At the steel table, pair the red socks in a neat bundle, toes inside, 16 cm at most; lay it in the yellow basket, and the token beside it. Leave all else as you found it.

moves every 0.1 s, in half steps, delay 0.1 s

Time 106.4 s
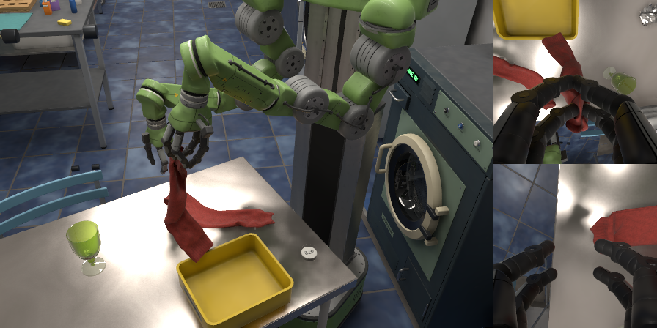C538 R433724538500600500563500422043t518470647i518530647m482530646r482470647e499678574 L461657462478597494415478452000t519502647i518493648m482498646r482514646e533637493

L448468544500502504500m500538470
L448472544
Re498502498 L450476544500500504500e463476516
L454480540
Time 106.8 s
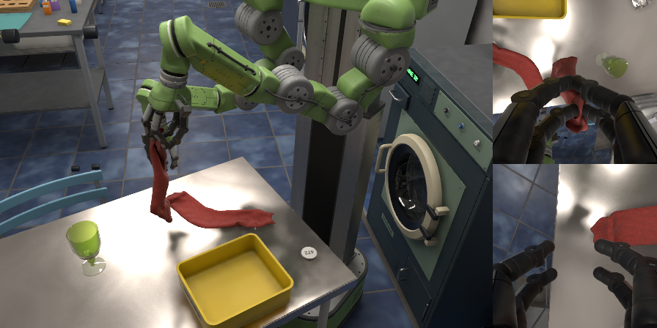C538 R433724538500600500563500422043t518470647i518530647m482530646r482470647e499678574 L448651471477597494415476453000t519502647i518493648m482498646r482514646e524631497

L469486529
L483490515
L494494508
hold
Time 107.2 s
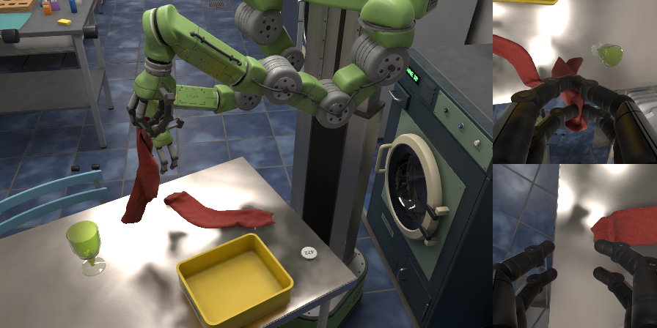C538 R433724538500600500563500422043t518470647i518530647m482530646r482470647e499678574 L441649477476597493415476453000t519502647i518493648m482498646r482514646e520628498

L504500500500500502500
hold
hold
hold
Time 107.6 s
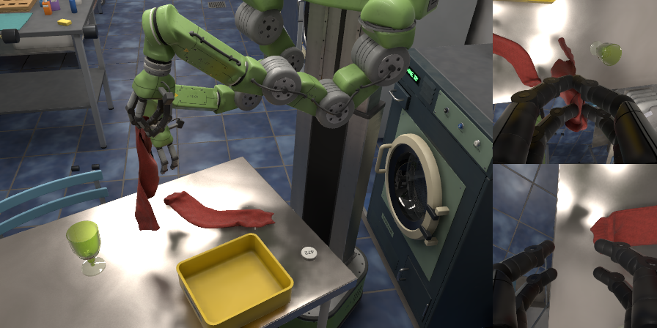C538 R433724538500600500563500422043t518470647i518530647m482530646r482470647e499678574 L441649477475597493415475453000t519502647i518493648m482498646r482514646e520629498

hold
L506498500
R502498498 L506496498
hold
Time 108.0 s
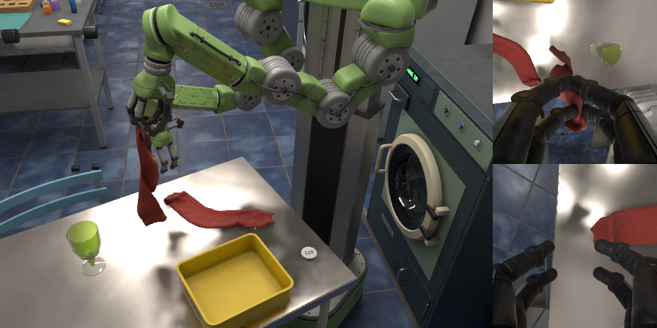C538 R433724538500600500563500422043t518470647i518530647m482530646r482470647e499678574 L442649477475597493415475453000t519502647i518493648m482498646r482514646e521629498

L504498500
hold
hold
hold
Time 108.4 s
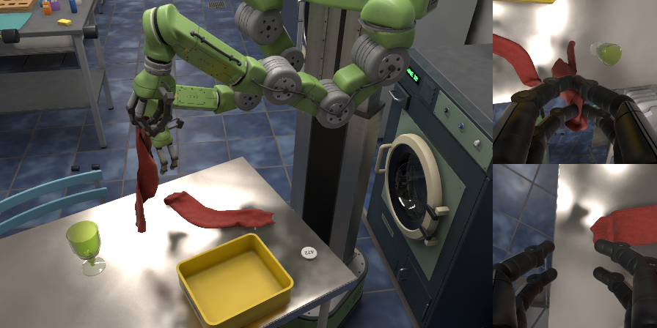C538 R433724537500600500563500422043t518470647i518530647m482530646r482470647e499678574 L442649477475597493415475453000t519502647i518493648m482498646r482514646e521629498

hold
hold
hold
hold
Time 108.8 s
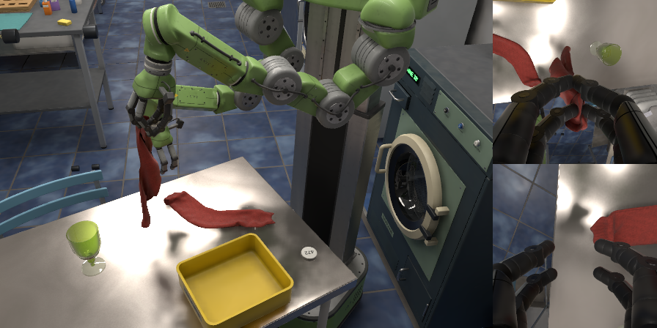C538 R433724537500600500563500422043t518470647i518530647m482530646r482470647e499678574 L442649477475597493415475453000t519502647i518493648m482498646r482514646e521629498

hold
hold
hold
hold
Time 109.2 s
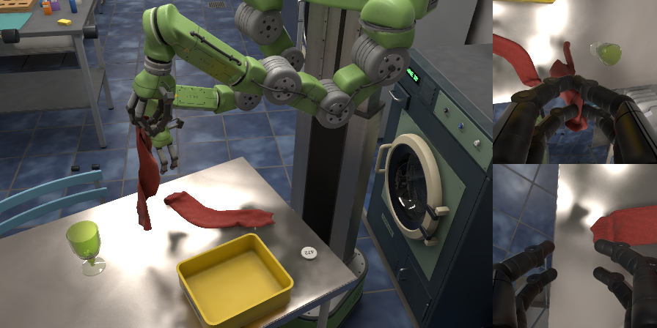C538 R433724537500600500563500422043t518470647i518530647m482530646r482470647e499678574 L442649477475597493415475453000t519502647i518493648m482498646r482514646e521629498

hold
hold
hold
hold
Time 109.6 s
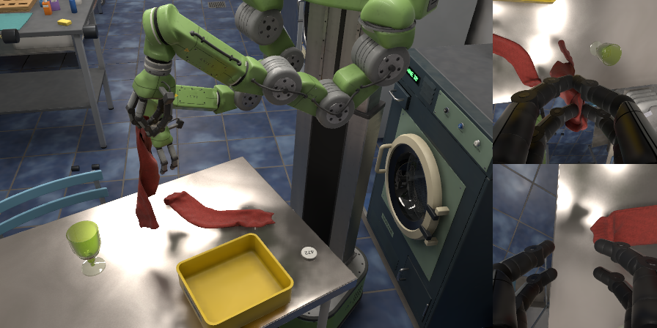C538 R433724537500600500563500422043t518470647i518530647m482530646r482470647e499678574 L442649477475597493415475453000t519502647i518493648m482498646r482514646e521629498

hold
hold
hold
hold
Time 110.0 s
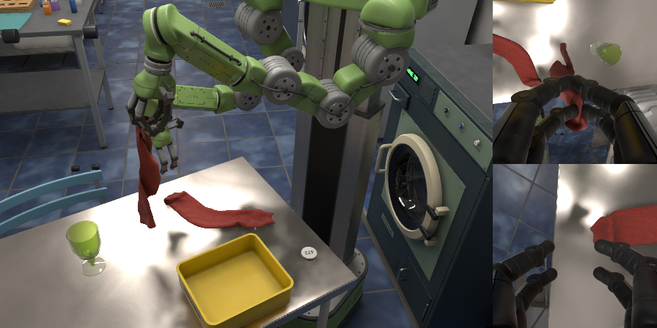C538 R433724537500600500563500422043t518470647i518530647m482530646r482470647e499678574 L442649477475597493415475453000t519502647i518493648m482498646r482514646e521629498

hold
hold
hold
hold
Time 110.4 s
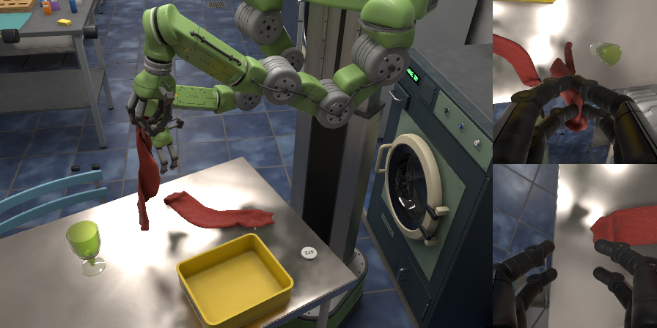C538 R433724537500600500563500422043t518470647i518530647m482530646r482470647e499678574 L442649477475597493415475453000t519502647i518493648m482498646r482514646e521629498

hold
hold
hold
hold
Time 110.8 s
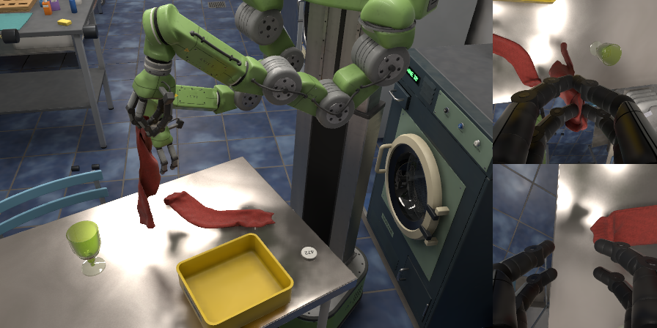C538 R433724537500600500563500422043t518470647i518530647m482530646r482470647e499678574 L442649477475597493415475453000t519502647i518493648m482498646r482514646e521629498

hold
hold
hold
hold
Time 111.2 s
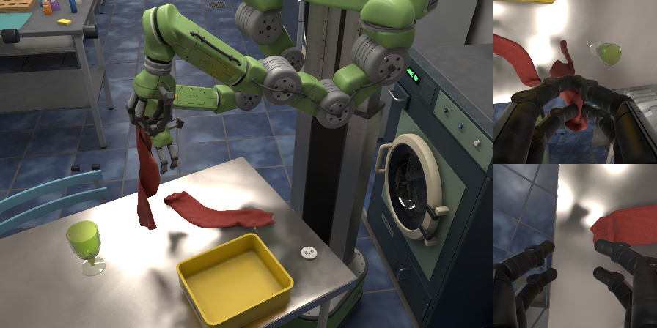C538 R433724537500600500563500422043t518470647i518530647m482530646r482470647e499678574 L442649477475597493415475453000t519502647i518493648m482498646r482514646e521629498

hold
hold
hold
L500506508506482506500e502510502
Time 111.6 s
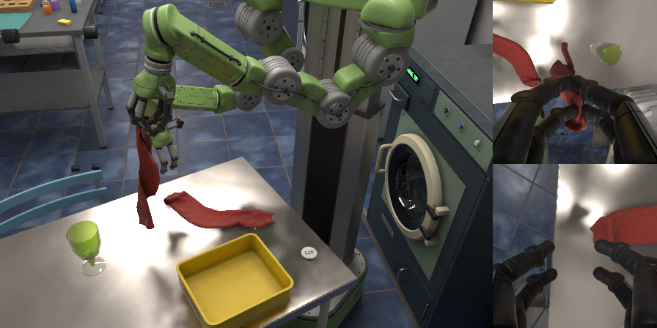C538 R433724537500600500563500422043t518470647i518530647m482530646r482470647e499678574 L442649477475597493415475453000t519502647i518493648m482498646r482514646e521629498

L493512518514464511500e502524504
L489518526519452513500
L485520529523444515500
L485522531525440517500
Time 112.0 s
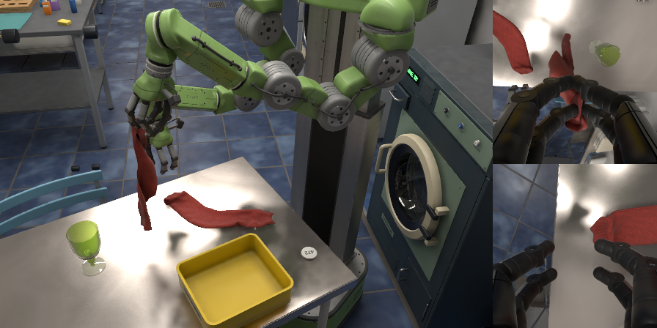C538 R433724537500600500563500422043t518470647i518530647m482530646r482470647e498679574 L439652481469595496435476428000t519502647i518493648m482498646r482514646e520637500

L484524533525438515500
L484524535525438513500
L484524535525440513500
L482526537527440515500
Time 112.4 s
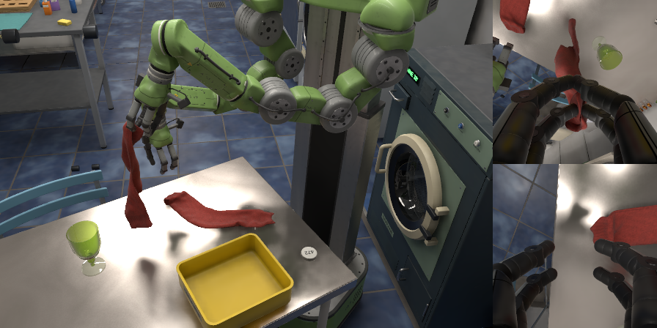C538 R433724537500600500563500422043t518470647i518530647m482530646r482470647e498679574 L434657488460592497477487404000t519502647i518493648m482499646r482514646e519649503

L482526537529440515500
L482524539529442513500
L482522539532442511500
L480520541532440509500
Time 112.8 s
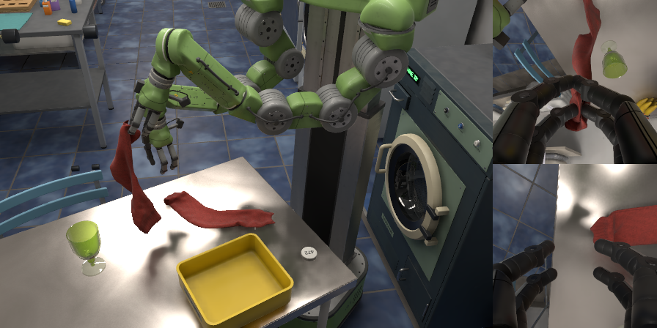C538 R433724537500600500563500422043t518470647i518530647m482530646r482470647e498679574 L429663497452588497522508403000t519502647i518493648m482499646r482514646e518658507

L482520539532440509500
L482520539534442510500
L486524535534446508500
L501532516528456503500
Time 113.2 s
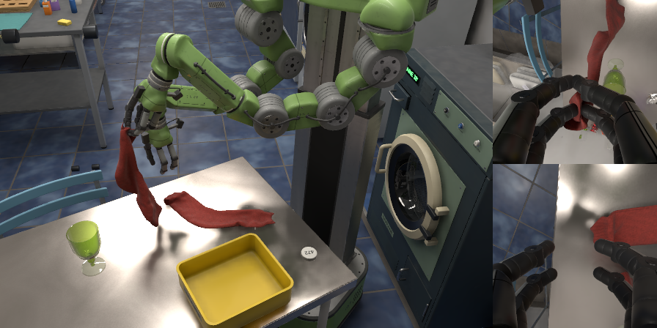C538 R433724537500600500563500422043t518470647i518530647m482530646r482470647e498679574 L424668506448585496559533426000t519502647i518493648m482499646r482514646e517663512

L520538497520470499500
L539532476512484495500
L554524462504492492500
L560522457502498490500
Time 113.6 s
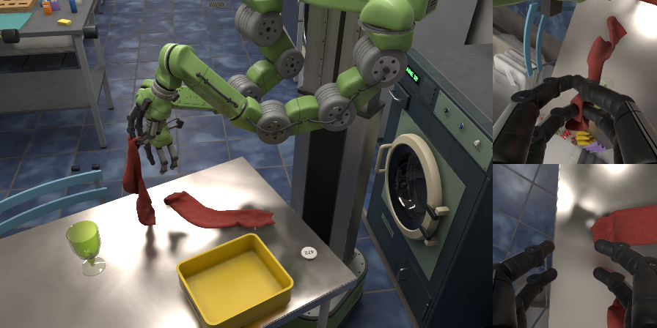C538 R433724537500600500563500422043t518470647i518530647m482530646r482470647e498679574 L429675503450587497573540444000t519502647i518493648m482499646r482514646e522670510

L562526457501500488500
L566530455499502486500
L570534453499506482500
L572536453497510480500
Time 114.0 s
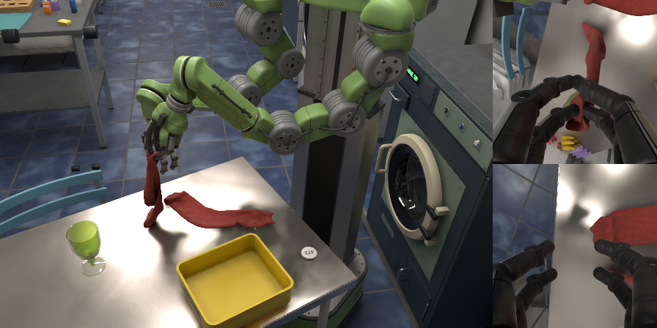C538 R433724537500600500563500422043t518470647i518530647m482530646r482470647e498679574 L443682494458591498576533444000t519502647i518493648m482499646r482514646e529674505

Rt500504500i500497500m500497500r500503500 L572538453497510480500
R502498498t500504499i500496499m500496499r500505499 L570540455497512480500
R502498494500498500500t500514496i500481495m500481495r500519495 L570542455497514480500
R503498482500496500500t500502500i500497500m500497500r500503500 L570544455497514478500
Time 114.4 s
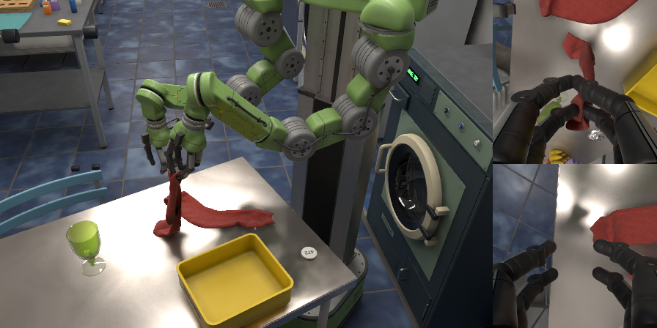C538 R433724537500600500563500422037t518474646i518527646m482527646r482473646e498679573 L459691484471596499575522437000t519502647i518493648m482499646r482514646e538676502

R504496466500492500500t500509498i500488497m500488497r500512497 L568544455497516478500
R502494448500488502500t500495502i500507503m500507503r500493503e481490479 L566546457497518480500
R501494436500484502500r500494502 L562552459497518480500
R500496420500480500500 L554560466497520480500
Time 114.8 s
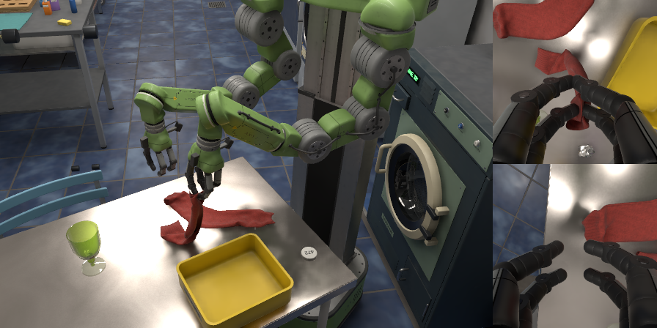C538 R433723528500600500568500427024t518479646i518520645m482520645r482481646e494677569 L474701474486599500569509428000t519502647i518493648m482499646r482514646e546675500

R498498408498478500500 L541568478499520482500
R496496406498478500500i500501500m500501500r500499500 L525564487499516486500
R496498412498480500500 L516560495498512490500
R497496430498484502500 L508542498500508494500
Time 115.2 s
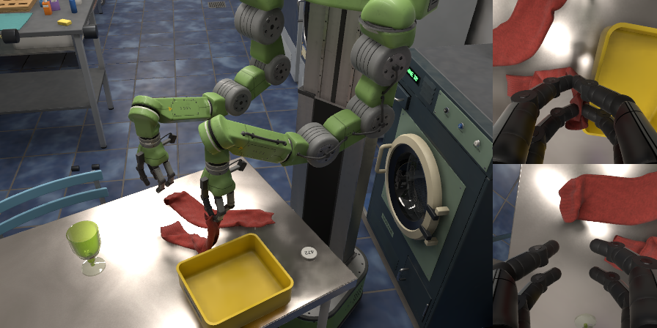C538 R432723508501600501579500439033t518475647i518525647m482525647r482475647e486675557 L482716470498600500559501419000t519502647i518493648m482499646r482514646e549680500

R500496454498488502500 L504526500500506498500
R501496480 L502510502
R502498496
hold
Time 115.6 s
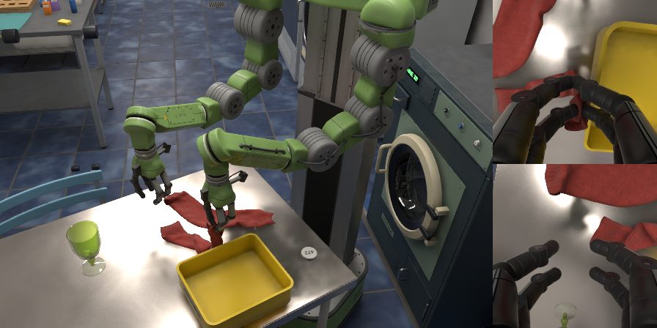C538 R431723499500600500584500445033t518475647i518525647m482525647r482475647e485674554 L482721470500600500556500417000t519502647i518493648m482499646r482514646e549682500

hold
hold
hold
hold
hold
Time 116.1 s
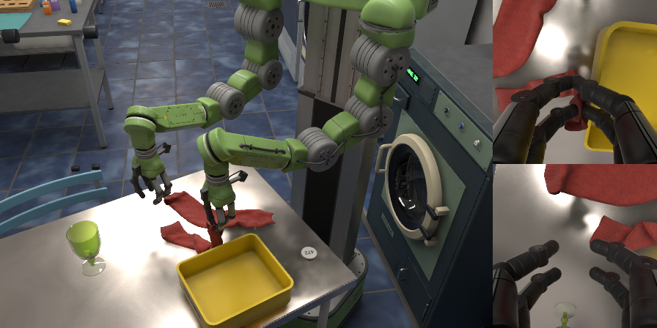C538 R431723500500600500583500445033t518475647i518525647m482525647r482475647e485675554 L482721470500600500556500417000t519502647i518493648m482499646r482514646e549682500

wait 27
R514508491500510500500t500502499i500497499m500497499r500503499
R529522481500524500500t500507498i500490497m500490497r500510497
R543538470500536500500t500503499i500496499m500496499r500504499
R552552462500544500500t500506498i500490497m500490497r500510497
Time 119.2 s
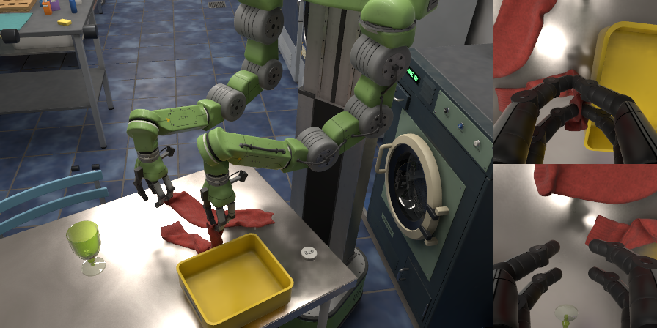C538 R435726497500600500576500435024t518479645i518520645m482520645r482480645e487678553 L482721470500600500556500417000t519502647i518493648m482499646r482514646e549682500

R550562462500544500500t500497502i500504502m500504502r500496502
R541568470498536500500t500497502
R525558483498522500500
R510546496
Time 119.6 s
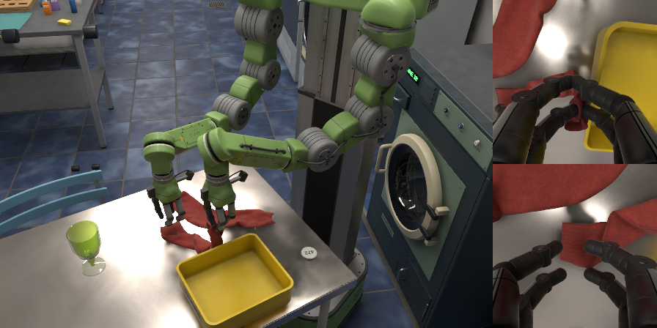C538 R445741489500600500554500416027t518478647i518521647m482521647r482479647e490686551 L482721470500600500556500417000t519502647i518493648m482499646r482514646e549682500

R502538500t500499500
R502532502t500504500i500496500m500496500r500504500
R502518502t500506500i500494500m500494500r500506500
R502506500
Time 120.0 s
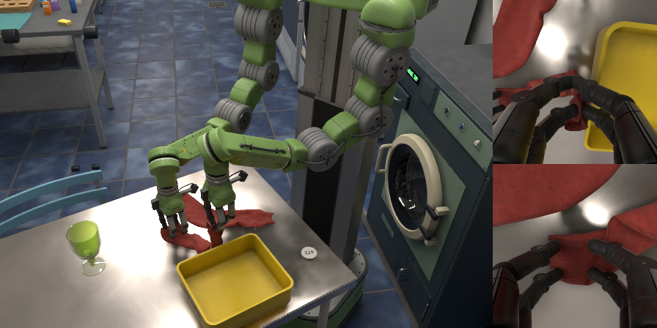C538 R445748489501600500553500415025t518479647i518521647m482521647r482479647e490688552 L482721470500600500556500417000t519502647i518493648m482499646r482514646e549682500

R504506500t500506500i500494500m500494500r500505500 L500500500
R504504498500500500500t500506500i500494500m500494500r500505500 L500500500
R504504498t500506500i500494500m500495500
R506504496t500506500i500494500m500495500r500504501
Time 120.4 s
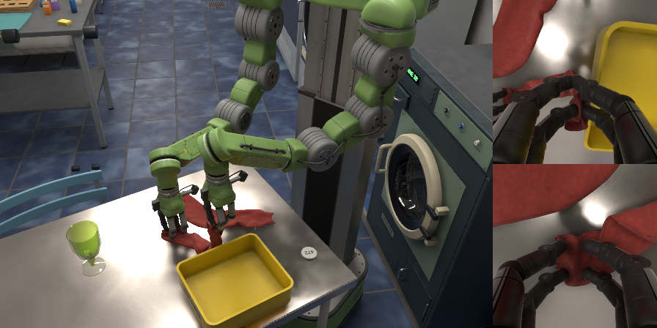C538 R446748488500600499552500415011t518487647i518514647m482514647r482486646e490688551 L482721470500600500556500417000t519502647i518493648m482499646r482514646e549682500

R506504496t500506500i500494500m500495500r500504501
R506504496t500506500i500494500m500495500r500504501
R508504496t500506500i500494500m500495500r500505500
R508506496t500507499i500493499m500494500r500506500
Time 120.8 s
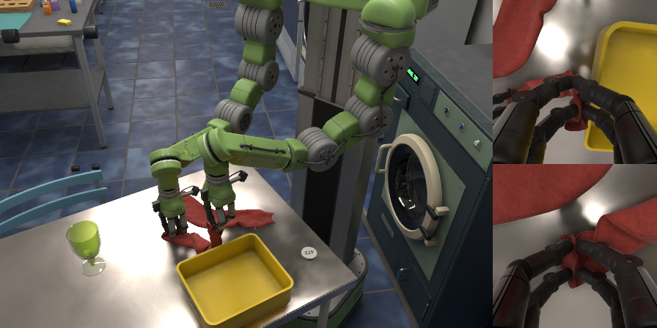C538 R446748487500600499552500415001t518492648i518509648m482509647r482490647e490688551 L482721470500600500556500417000t519502647i518493648m482499646r482514646e549682500

R506506498t500502499i500497499m500494500
R504504500t500502498m500492499r500502499 L502498500
R504490502t500510496i500488495m500489495r500510496 L502492500
R502472504t500521489i500472485m500474484r500527485 L502482502
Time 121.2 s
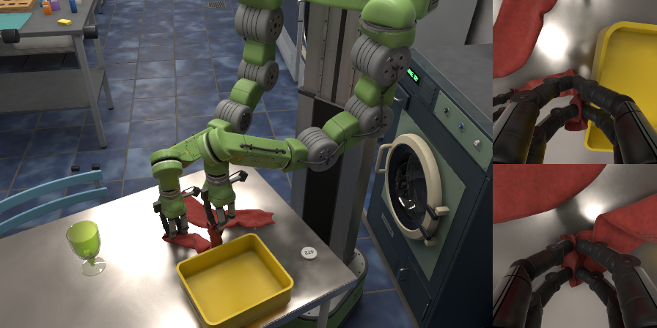C538 R447748486500600499552500415001t518492648i518509648m482507649r482490648e490687550 L482721470500600500556500417000t519502647i518493648m482499646r482514646e549682500

R500450506t500531481i500460472m500462471r500540472e498496498 L506474504e502476502
R500436508t500533478i500456467m500458467r500544468e496502498 L510472508e508470504
R497432512e494502496 L515474513e512474507
R495434516r500543469e494502496 L519480515e516480509
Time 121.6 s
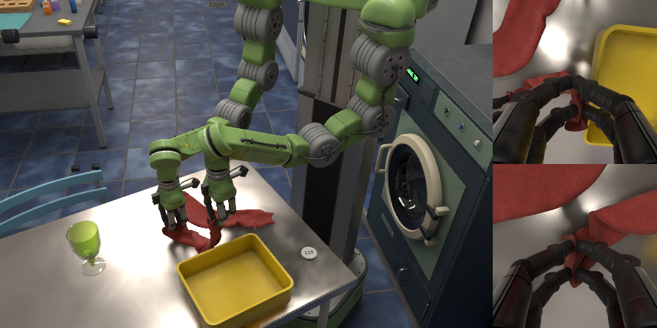C538 R447737487500600499553499415000t518493648i518509648m482507648r482491647e490688550 L483716471500600500556500417000t519502647i518493648m482499646r482514646e551676501

R489434526502498500500e492502494 L525488519500506500500e523484513
R482438539502494500500e490502496 L533496526500514500500e533488518
R473444555500490500500 L540502534500526500500
R469454569500486498500 L546504540500536500500
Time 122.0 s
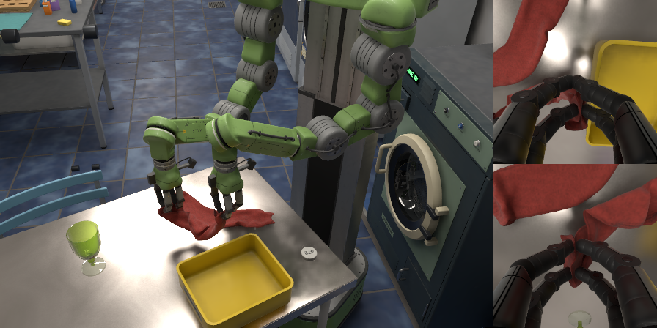C538 R443723494500600499555500417000t518494648i518509648m482507648r482491647e488687552 L489714475500600500550500413000t519502647i518493648m482499646r482514646e559674505

R469466573502486498500 L544506540500540498500
R473476563502486500500 L538508534500536498500
R480486545502490502500 L529508523500526498500
R487494527502494500500 L519506513500516500500
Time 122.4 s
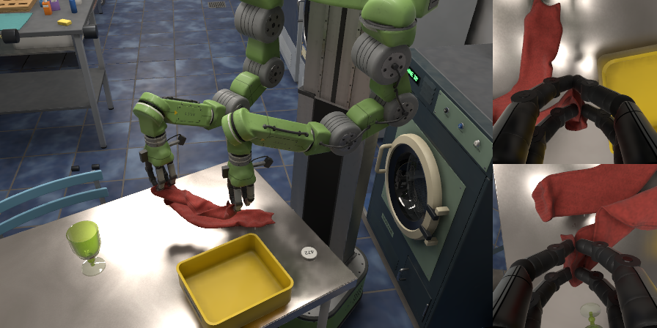C538 R437716508500600499563499423000t519494648i518509648m482507648r482491647e488682559 L498715483500600499524500403000t519502647i518493648m482499646r482514646e568675510

R493496514502496500500 L510502504500508500500
hold
hold
L502500502
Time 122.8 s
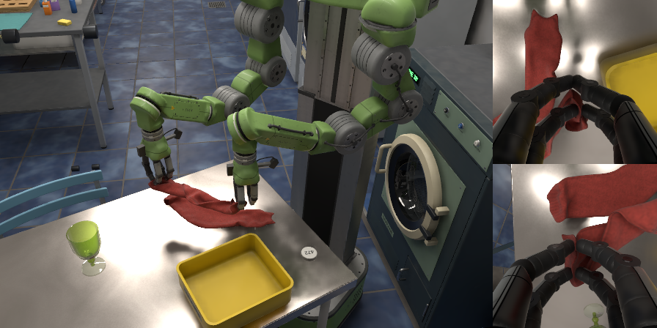C538 R435716511500600500565500424000t519494648i518509648m482507648r482491647e488681560 L499716484500600499519499402000t519502647i518493648m482499646r482514646e569675510

hold
hold
hold
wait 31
R492498504 L512498497
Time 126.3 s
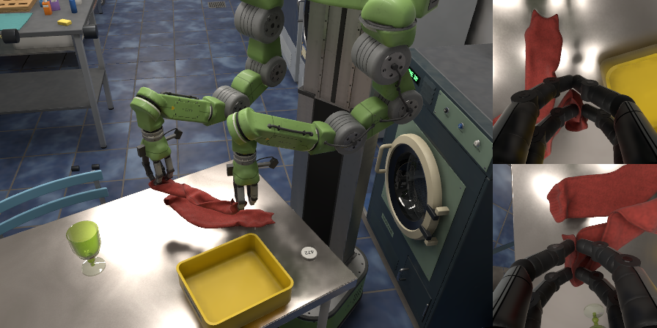C538 R435716511500600500565500424000t519494648i518509648m482507648r482491647e488681560 L499716484500600499519499402000t519502647i518493648m482499646r482514646e569675510

R482498509 L522498493
R479498511 L524500491
R482498509 L522500493
R490498506 L514498497
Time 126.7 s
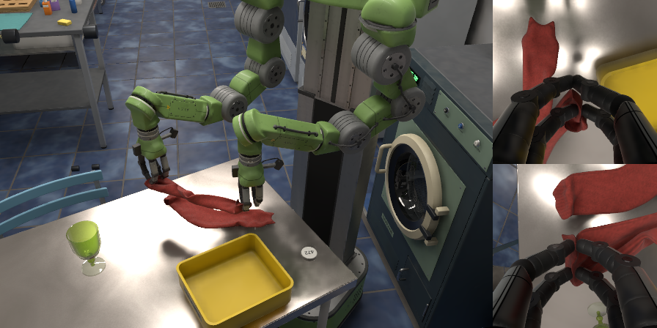C538 R431716513500600500565500424000t519494648i518509648m482507648r482491647e486681559 L504716483500600500519500402000t519502647i518493648m482499646r482514646e572676511

L506500498
hold
hold
hold
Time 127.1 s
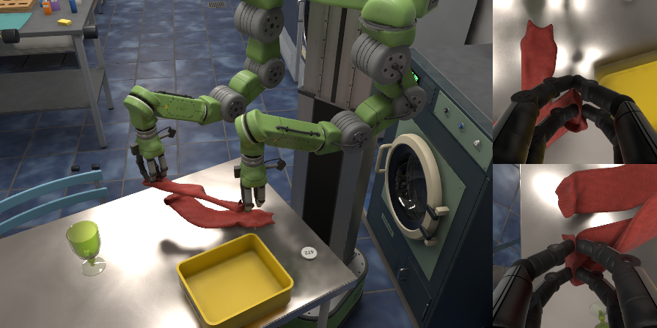C538 R430716513500600500565500424000t519494648i518509648m482507648r482491647e486681559 L504716482500600500519500402000t519502647i518493648m482499646r482514646e573676511

hold
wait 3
R504498498500482500500 L504498500
R510498494500460500500
R514498491500444502500 L506498500
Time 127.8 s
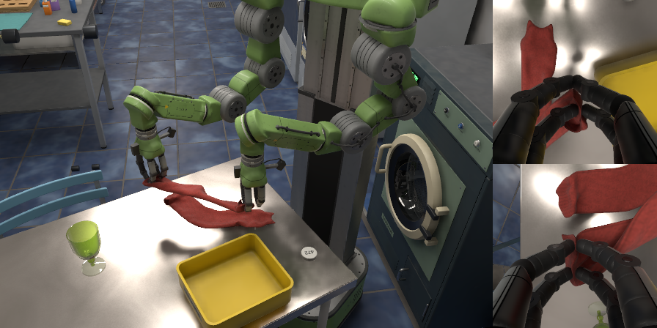C538 R431716512501600500572500431000t519494648i518509648m482507648r482491647e486680559 L505716482500600499519499402000t519502647i518493648m482499646r482514646e573675511

R515498487500436502500
R513498487500432500500 L506500498
R513498489500432500500 L506500498
R515498489500432500500 L506498498
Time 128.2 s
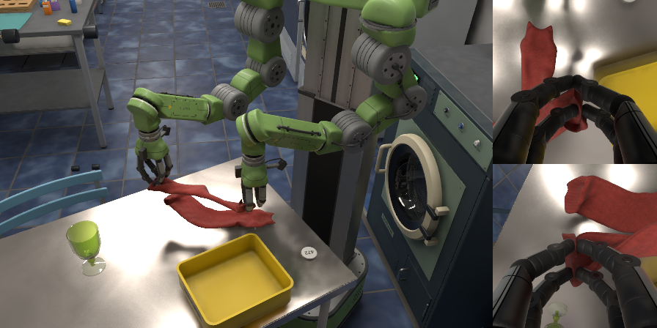C538 R434716509500600500596500473000t519494648i518509648m482507648r482491647e487678559 L505716482500600499519500402000t519502647i518493648m482499646r482514646e574675511

R513498489500432500500
R510498490500432500500 L504498500
R510498490500432500500 L504500498
R508498490500432502500 L504500498
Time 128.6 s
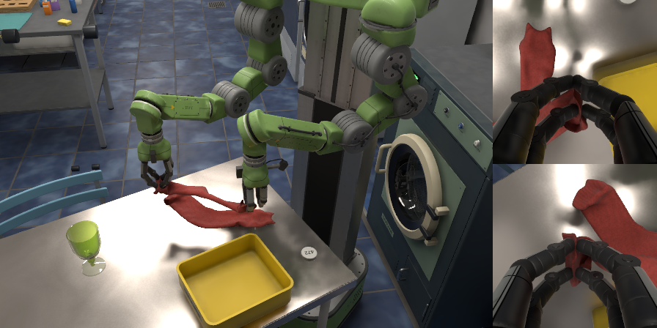C538 R436716507501600500597499524000t520494648i518509648m482507648r482491647e489675558 L506716482500600500519500402000t519502647i518493648m482499646r482514646e574675511

R506498490500432502500 L504498498
R504498492500432500500
R502498494500432500500 L502500498
R500500494500432500500
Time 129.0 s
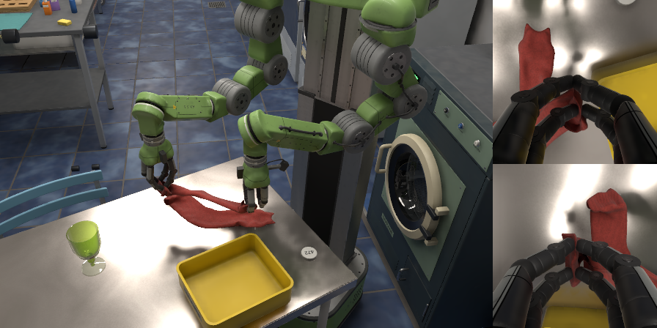C538 R437716505500600500572500569000t520494648i518509648m482507648r482491647e489672558 L506716481500600500519500402000t519502647i518493648m482499646r482514646e574675511

R498500494500432500500 L500500498
R498500496498432500500 L500500496
R500500496498432500500 L502502496
R500500496500432502500 L502502498
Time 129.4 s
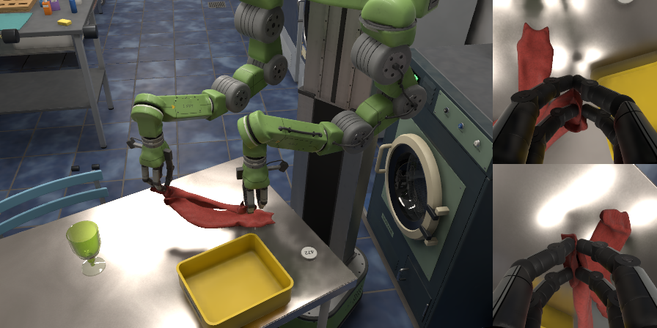C538 R436716503500600500528500596000t520494648i518508648m482507647r482491647e489670557 L506716480500600500519500402000t519502647i518493648m482499646r482514646e574676511

R500500498500432502500e500480500 L502502498e498502500
R500502498500432500500 L502502496
R500502498500432500500e498498498 L500500496
R500502498500432500500 L500502498
